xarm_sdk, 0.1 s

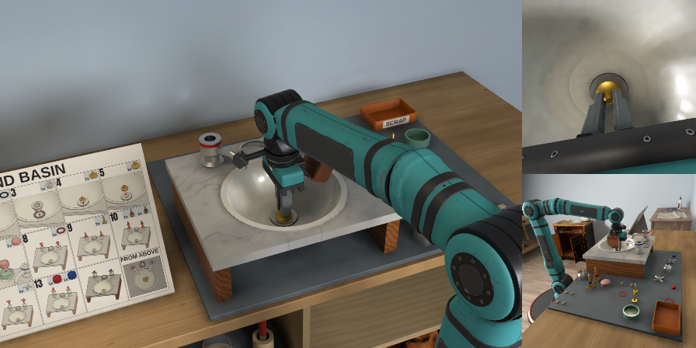R 521 119 86, 0 -2 -100, 99 12 -1, 13. Camera -496 402 924, 79 -18 -58, -25 -97 -3
arm.set_servo_cartesian([520.7, 119.0, 85.8, -179.7, 1.0, 96.6])
arm.set_gripper_position(97)

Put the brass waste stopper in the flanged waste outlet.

arm.set_servo_cartesian([520.7, 119.1, 85.6, -179.7, 1.0, 96.6])
arm.set_gripper_position(198)
